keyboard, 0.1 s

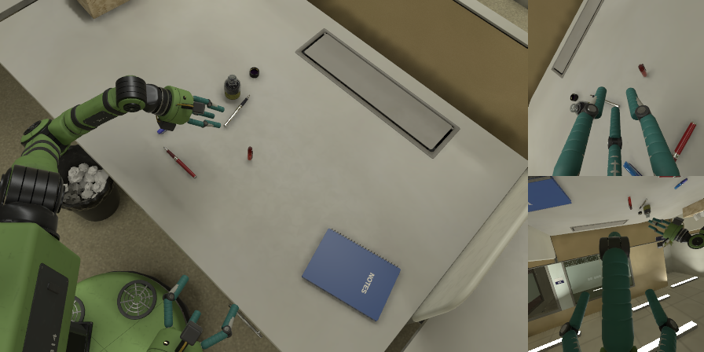R -61 804 133, 37 38 85, -91 32 26, 102. L -76 947 609, 76 63 18, 14 11 -98, 33. Camera 1103, 5 90 42, 100 -5 0

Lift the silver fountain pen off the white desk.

L> d8 f10 w14 i1 q5 j2 x10
